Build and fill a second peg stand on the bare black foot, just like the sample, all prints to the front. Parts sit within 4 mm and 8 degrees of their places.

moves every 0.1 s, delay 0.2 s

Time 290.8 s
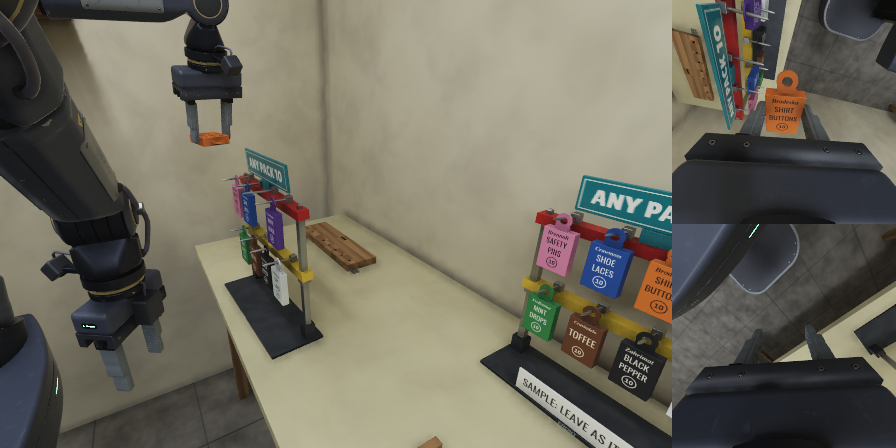C522 R426593347499600500511500599060e450482293 L436525427484597520422500438050e375468378

L501517496496493492500
L502522494495490489500
L503523492495488488500
L503522490495488487500
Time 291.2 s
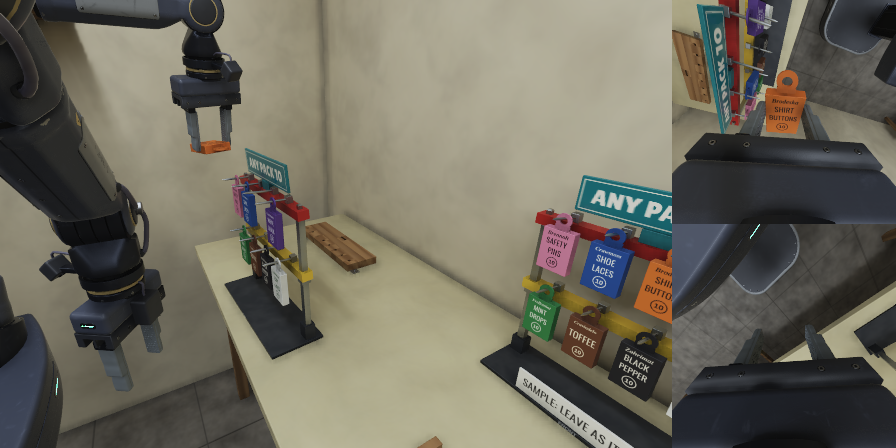C522 R426593347499600500511500599060e450482293 L436533425494599513430505429050e371468380

L504521490495488486500
L504519489495488486500
L504517489496487486500
L503515490497488486500
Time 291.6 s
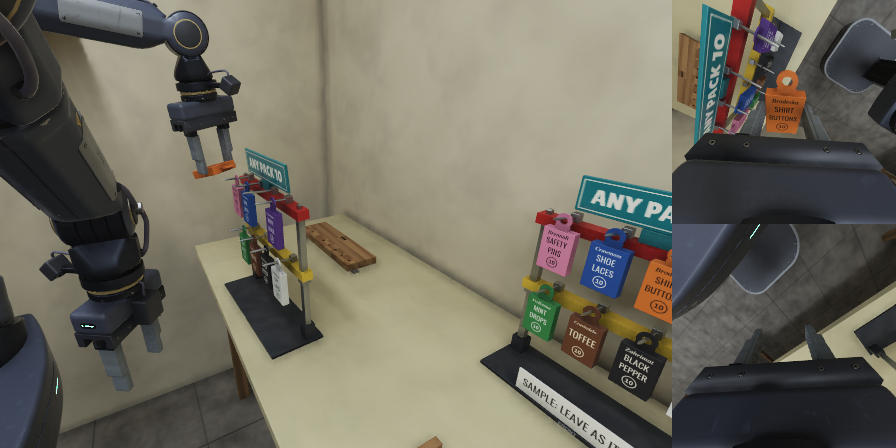C522 R426593347499600500511500599060e450482293 L438542421513599506446512417050e364466382

L502515490497488486500
L502514491498488486500
L501513493498488486500
L500513494498488486500
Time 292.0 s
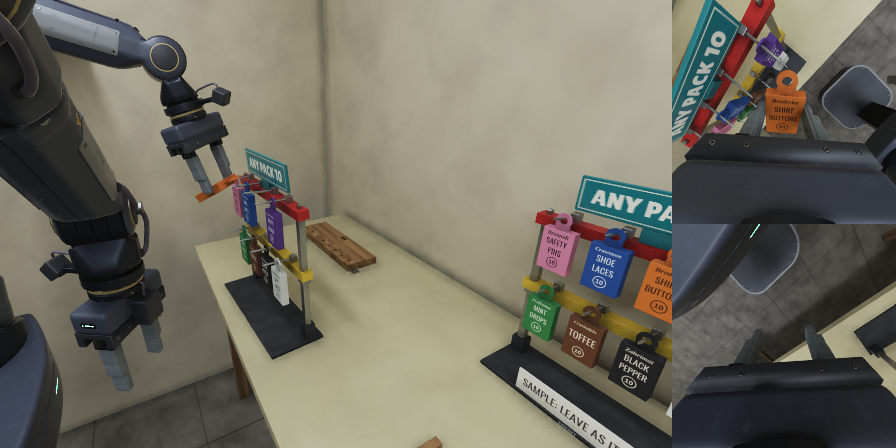C522 R426593347499600500511500599060e450482293 L440548417530595506463517409050e355466383

L500512495498488485500
L499511497499488485500
L498511499499488486500
L497510501499488486500
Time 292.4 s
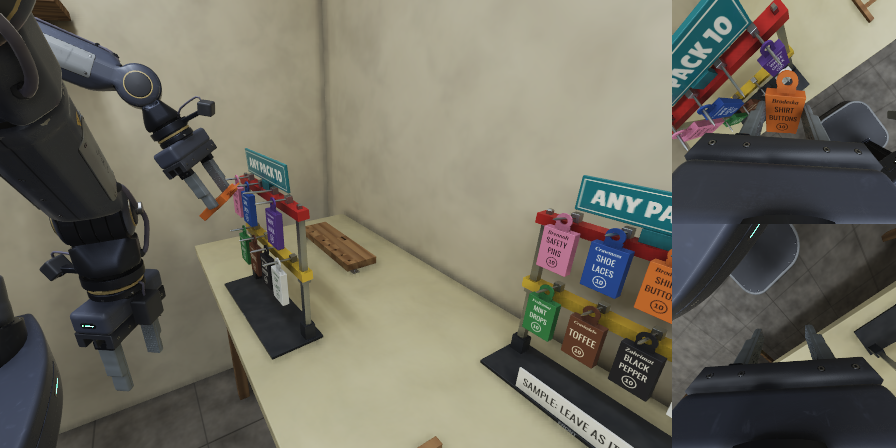C522 R426593347499600500511500599060e450482293 L440555416551585511488520403050e346466385

L497510503500489485500
L497509504500489485500
L498508506500489485500
L498508507500489485500
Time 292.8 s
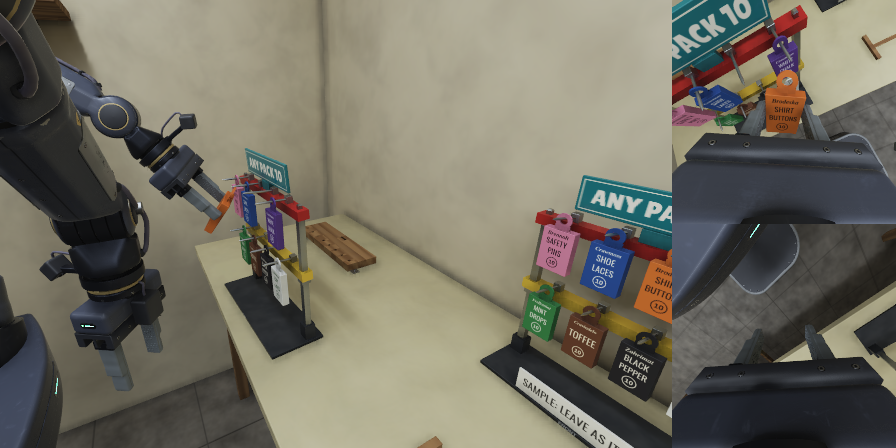C522 R426593347499600500511500599060e450482293 L439559417566573520509519402050e343467386

L498507509501488484500
L499506510501489484500
L500505509501490484500
L501504509500490484500
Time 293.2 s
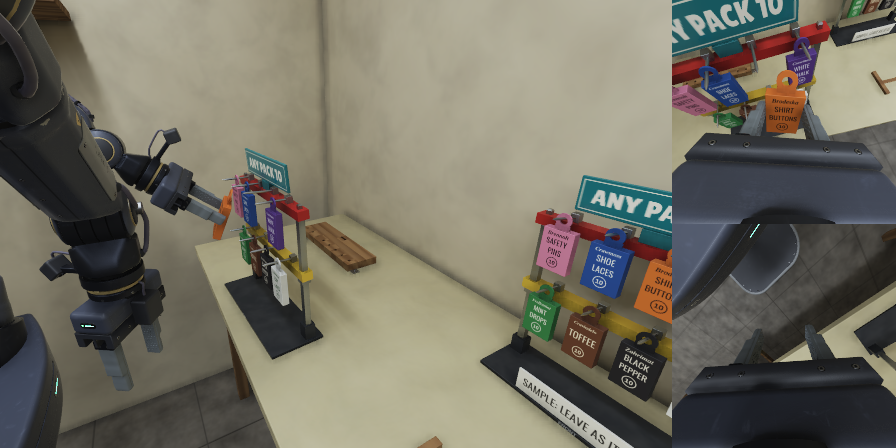C522 R426593347499600500511500599060e450482293 L438563421575558531527515405050e348467387

L502503510501490484500
L504502511501490484500
L505501510501491484500
L505500508501492486500
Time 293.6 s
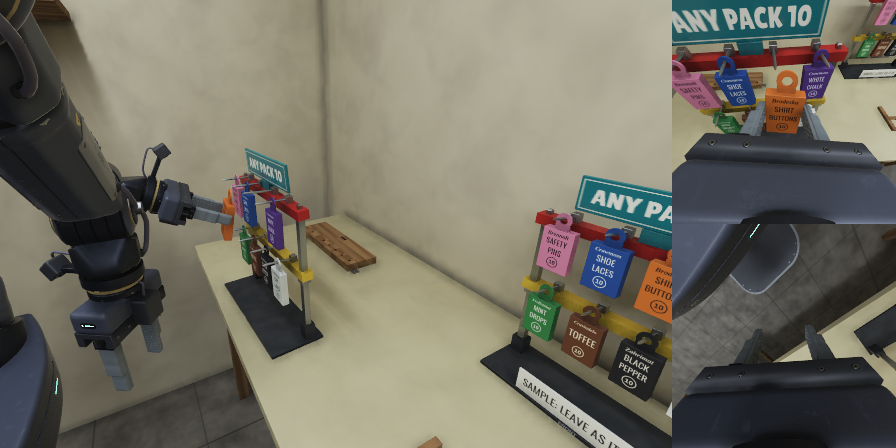C522 R426593347499600500511500599060e450482293 L440565427582537544546505411050e365469389

L504499505501494489500e528511509
L502498503501497494500
hold
hold
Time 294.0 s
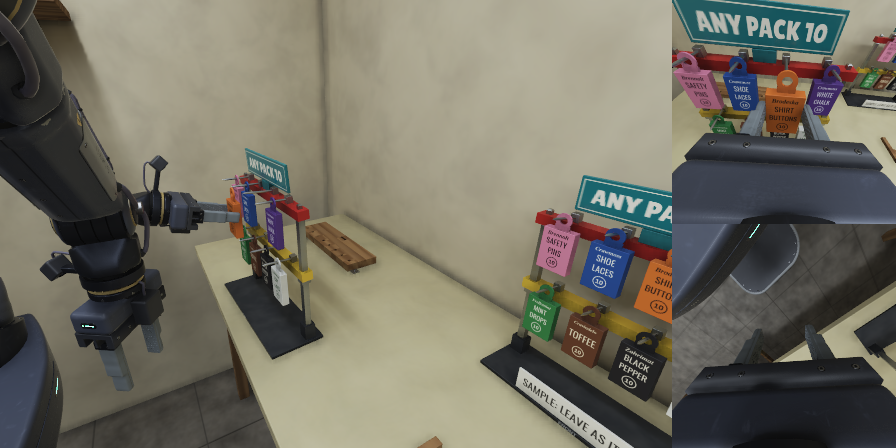C522 R426593347499600500511500599060e450482293 L442565429582526550552499415050e377473393

hold
L503501500
L506502502
L507502503
L506502503
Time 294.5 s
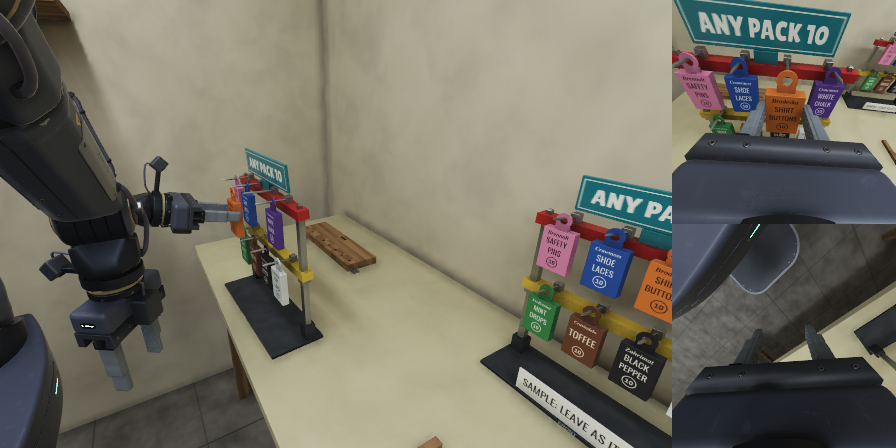C522 R426593347499600500511500599060e450482293 L443565429583526550552499415050e379474393

L508501504
L511500506
L512499507
L512500507
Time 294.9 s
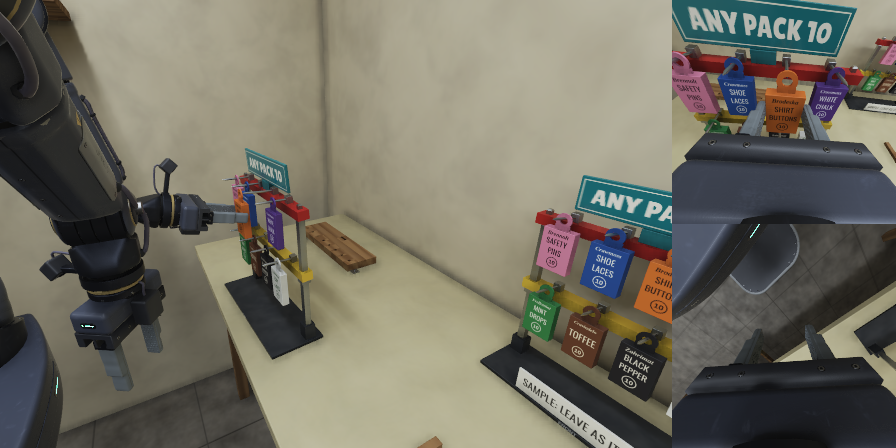C522 R426593347499600500511500599060e450482293 L447566431583526550552499415050e382475393

L511500507
L510500506
L507501504
L504502502
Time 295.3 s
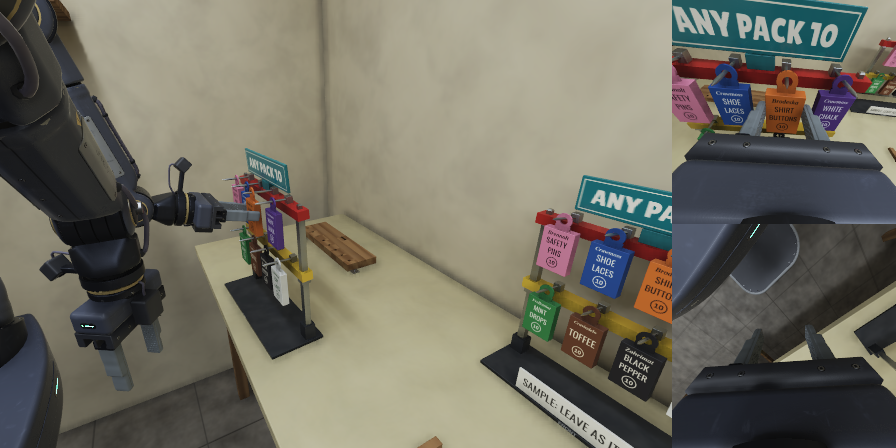C522 R426593347499600500511500599060e450482293 L453567435582526550552499415050e384476394

L502501501
hold
hold
hold
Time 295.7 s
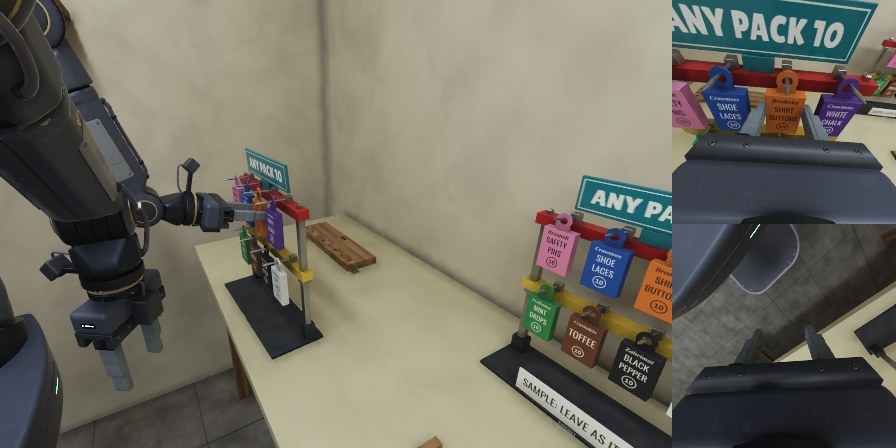C522 R426593347499600500511500599060e450482293 L454567436582526550552499415050e386477394

L499499499500500500510
hold
hold
hold
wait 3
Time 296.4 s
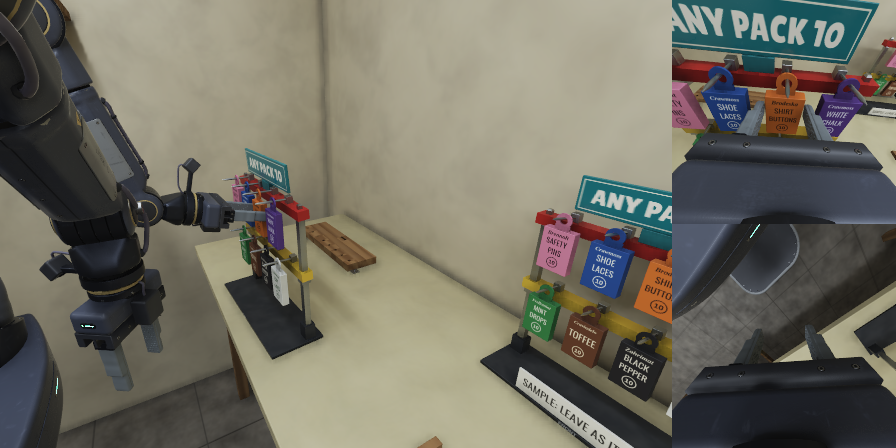C522 R426593347499600500511500599060e450482293 L454567436582526550552499415060e385477394

hold
L490496493
L480493486
L473489482499499501500
L472484484498498503516
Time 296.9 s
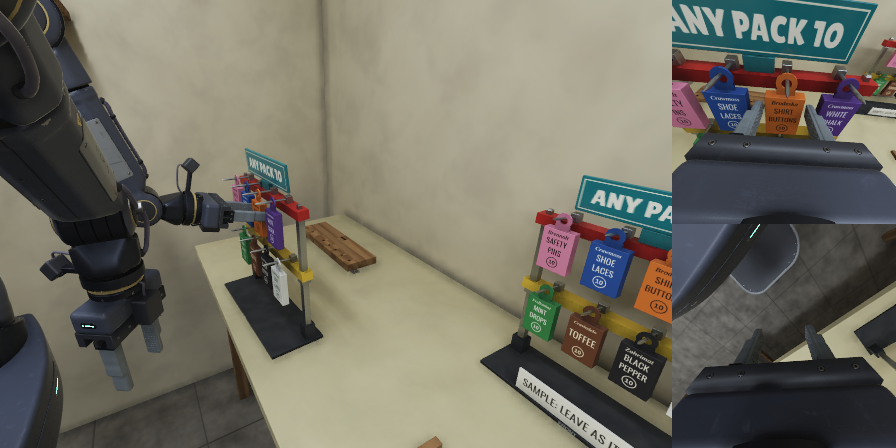C522 R426593347499600500511500599060e450482293 L450566433582526550552499415060e382475393

L480472489497498505500
L491460496497498505500
L503458505
L512461516500500500500
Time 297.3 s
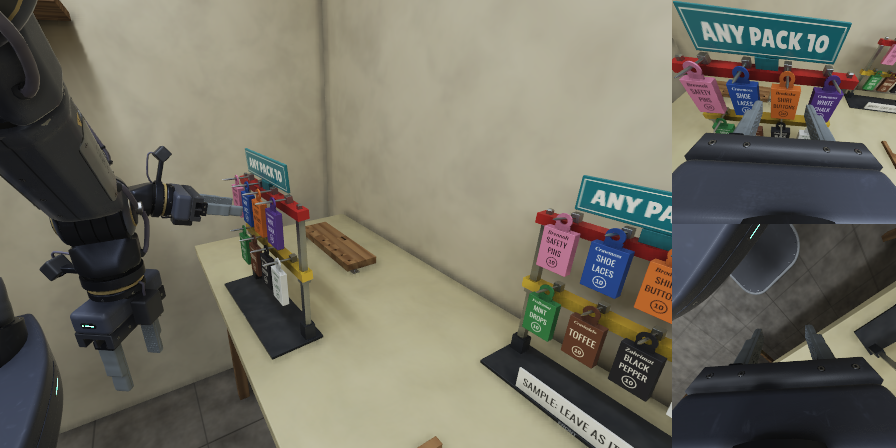C522 R426593347499600500511500599060e450482293 L442555429579533552555500416075e358467388

L517476529502501498500
L518489537503501496500
L517496532503501495500
L515499522503501496500
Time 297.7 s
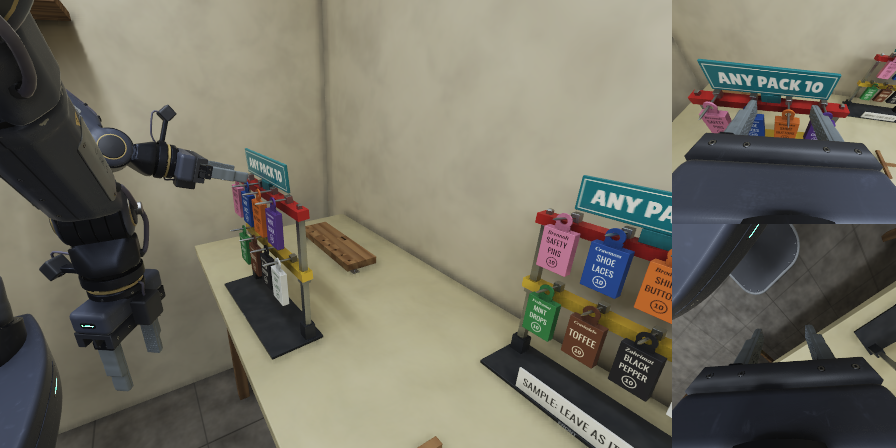C522 R426593347499600500511500599060e450482293 L447544438580531551554500416076e354467389

L508500510
L502499502
L499498499500500499500
hold
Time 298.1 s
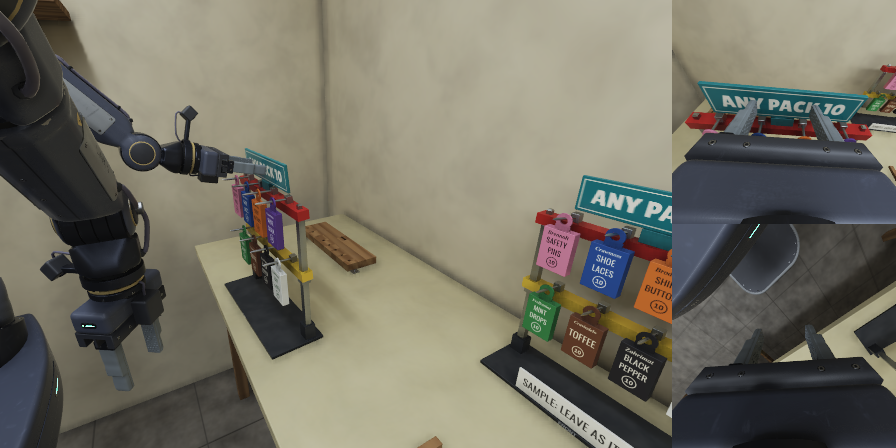C522 R426593347499600500511500599060e450482293 L453544447582526551553500415076e361469391

hold
hold
L501499500
L503500501
L504500502
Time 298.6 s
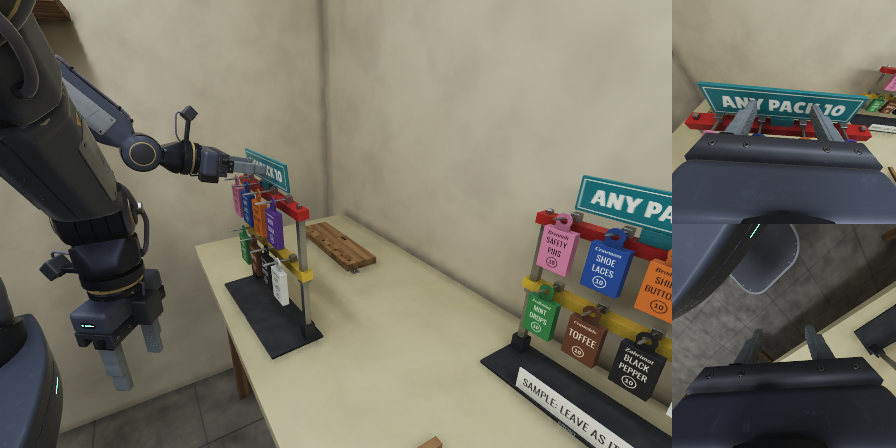C522 R426593347499600500511500599060e450482293 L453544447582526551553500415076e361469391

L505499502
L504499502
L504499502
L504499502
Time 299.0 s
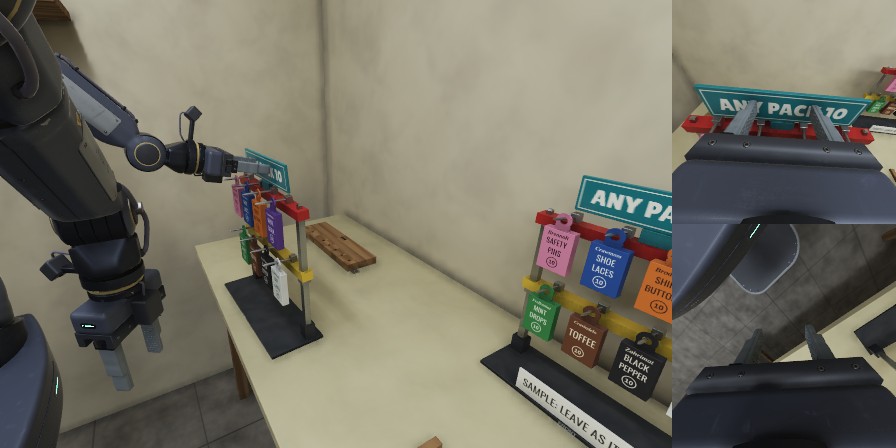C522 R426593347499600500511500599060e450482293 L455544448582526551553500415076e363469392

L504499502
L503499501
L504499501
L504499502
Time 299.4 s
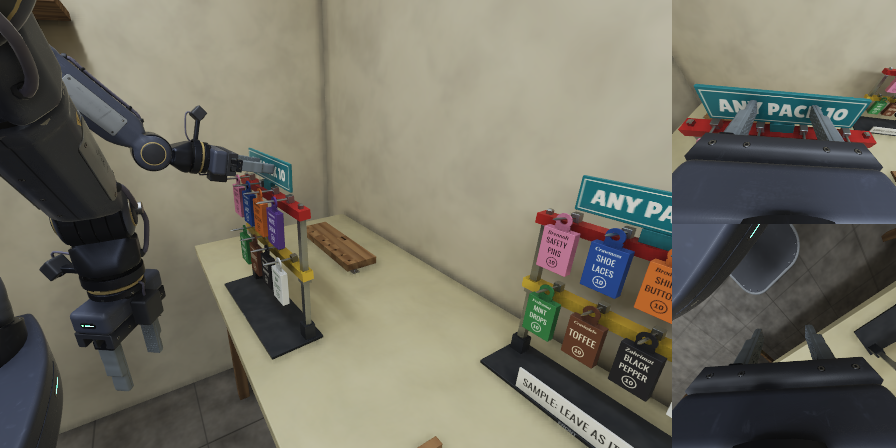C522 R426593347499600500511500599060e450482293 L457544450582526551553500415076e365470392

L504499502
L503499502
L503499501
L503499501
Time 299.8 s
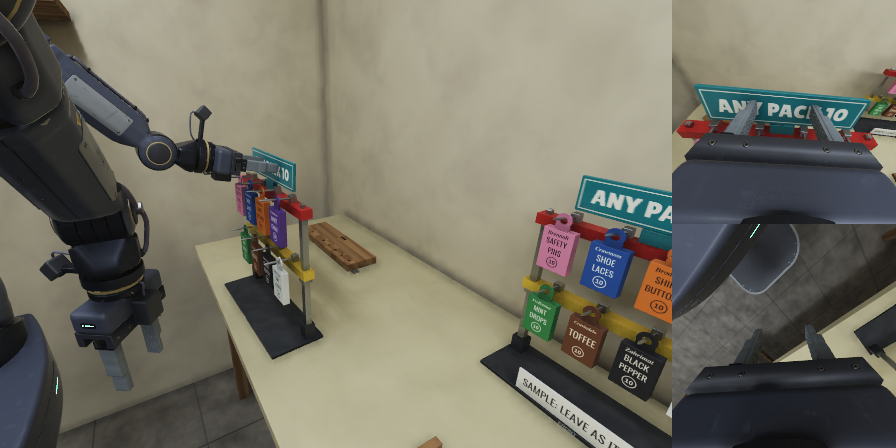C522 R426593347499600500511500599060e450482293 L459544451582526551553500415076e367470393

L503499501
L502499501
L501499500
hold
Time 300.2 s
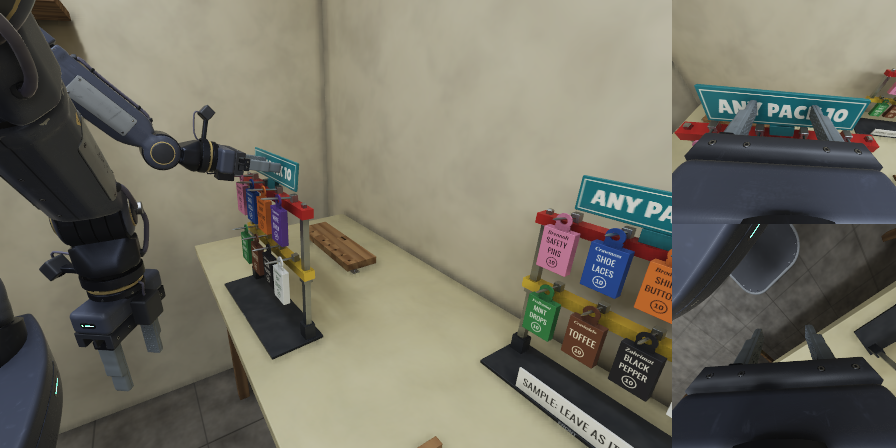C522 R426593347499600500511500599060e450482293 L461544452582526551553500415076e368471393

L499499499
L498499498
L496499497
L495499496
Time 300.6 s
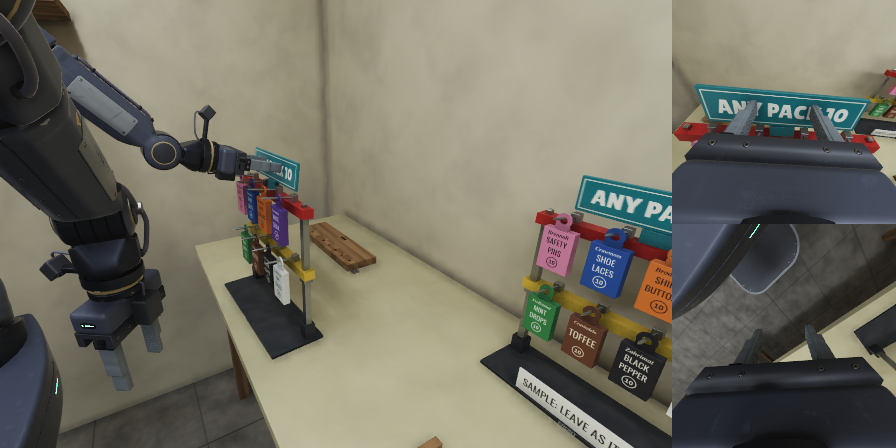C522 R426593347499600500511500599060e450482293 L460544451582526551553500415076e368471393

L495499496
L495499496
L495499496
L494499496
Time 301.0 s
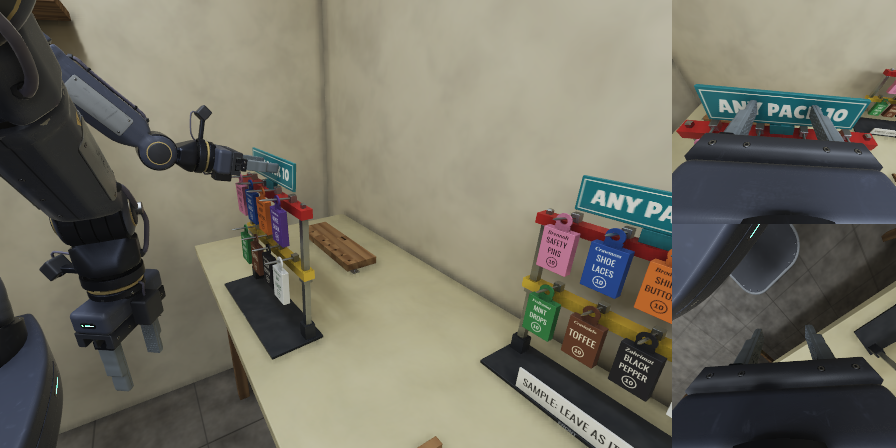C522 R426593347499600500511500599060e450482293 L458544450582526551553500415076e366470392

L495499496
L495499496
L495500496
L494499496
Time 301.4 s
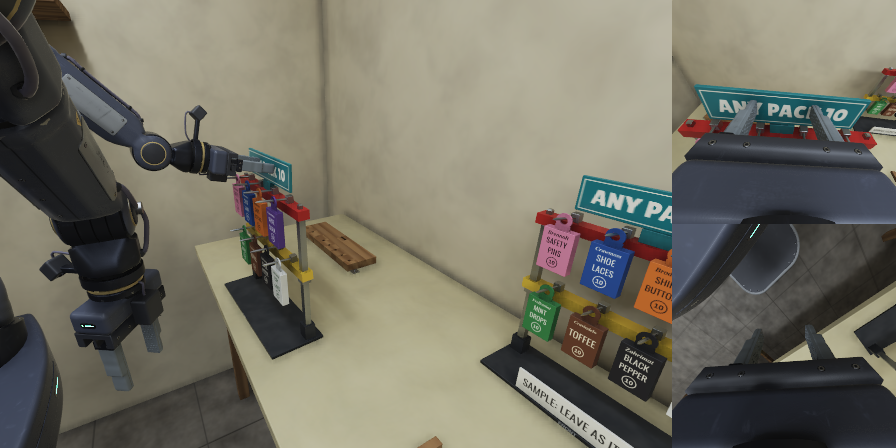C522 R426593347499600500511500599060e450482293 L456544449582526551553500415076e364470392

L494499496
L495499495
L495499495
L495499496
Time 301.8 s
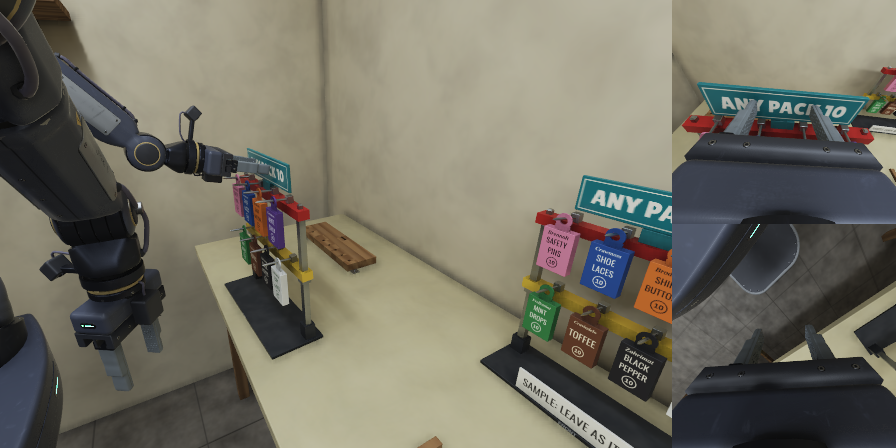C522 R426593347499600500511500599060e450482293 L454544448582526551553500415076e362469392

L495499496
hold
hold
L499499499
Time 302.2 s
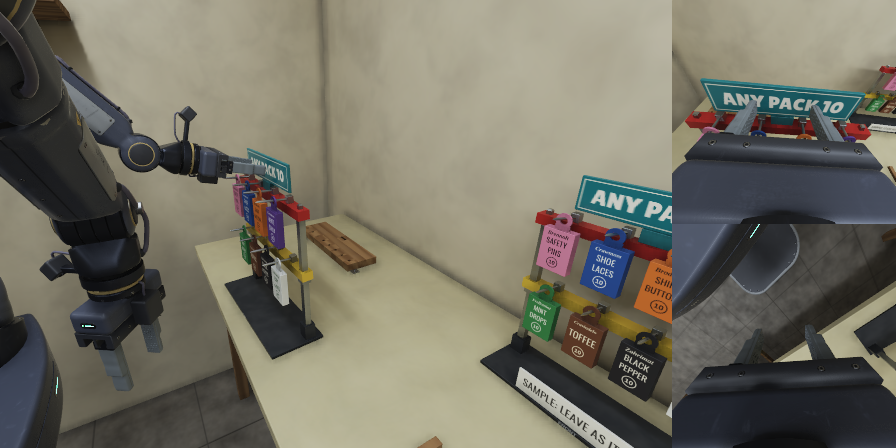C522 R426593347499600500511500599060e450482293 L452544446582526551553500415076e360469391

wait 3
L491499493
L482499487
L474497483
L470495480500500500534
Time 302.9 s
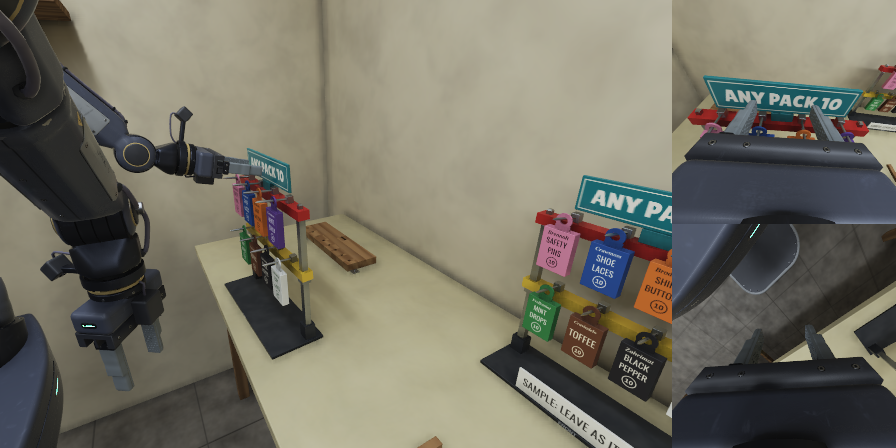C522 R426593347499600500511500599060e450482293 L449544444582526551553500415076e356468391

L468490479
L469486479
L474487482
L482490487
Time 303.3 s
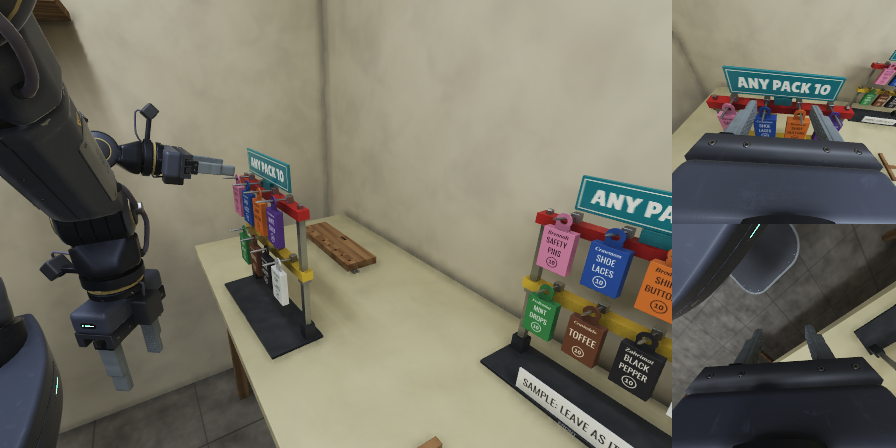C522 R426593347499600500511500599060e450482293 L434539435582525551553500415083e335469388

L491494493
L497498497
hold
hold
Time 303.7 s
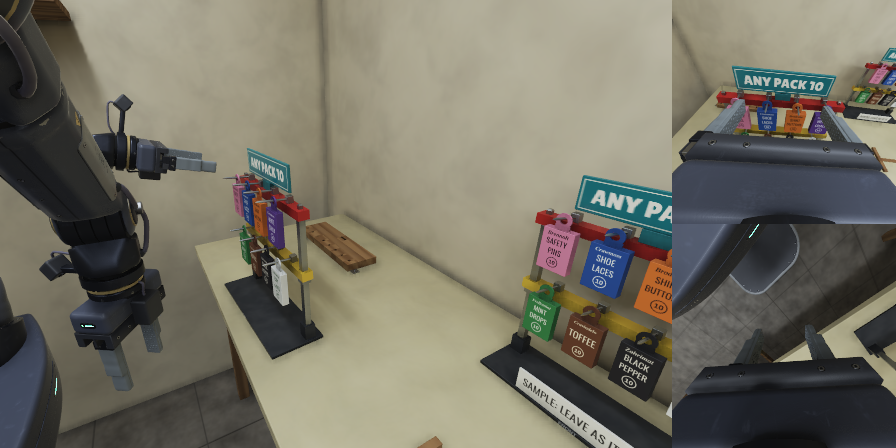C522 R426593347499600500511500599060e450482293 L430538433582526551553500415110e325471386

hold
hold
hold
hold
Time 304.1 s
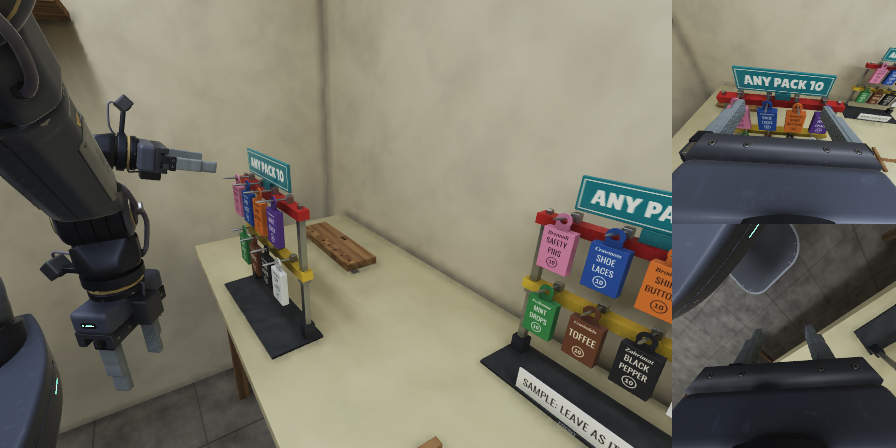C522 R426593347499600500511500599060e450482293 L430538433582526551553500415110e326471386

hold
hold
hold
hold
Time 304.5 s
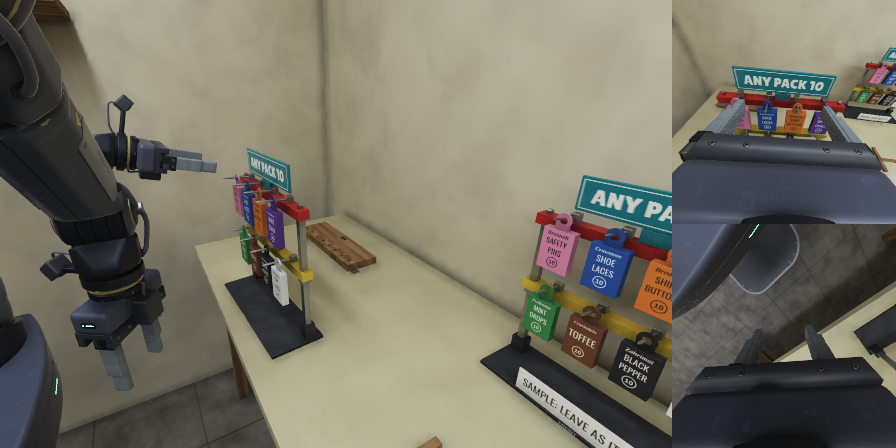C522 R426593347499600500511500599060e450482293 L430538433582526551553500415110e326471386

done
